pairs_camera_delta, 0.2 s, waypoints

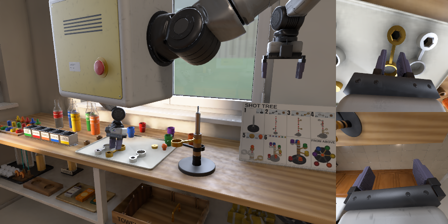R 374 -124 746, 1 97 23, 96 6 -27, 94. L -278 183 1193, -11 99 -1, -91 -9 41, 28. Base. Camera 1294, 0 -97 -23

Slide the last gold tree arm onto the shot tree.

R: position x=+0 y=+0 z=+0 rotation rx=+0.1 ry=+0.3 rz=+0.1 | L: position x=-1 y=+15 z=+4 grip=-26 | base forward=+0 left=+0 turn_left=+0.0
